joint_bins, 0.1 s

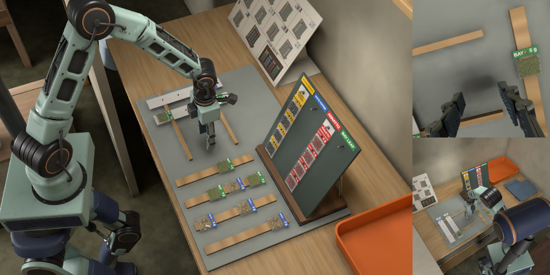R joints -48 35 -28 111 25 40 -14, 445 196 77, 0 0 -100, 31 -95 0, 57. Torso joints 383. Base. Camera 416 -723 1303, 2 60 -80, 100 -7 -3

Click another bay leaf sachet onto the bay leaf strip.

139 131 129 122 128 131 119 105 128 128 128 128
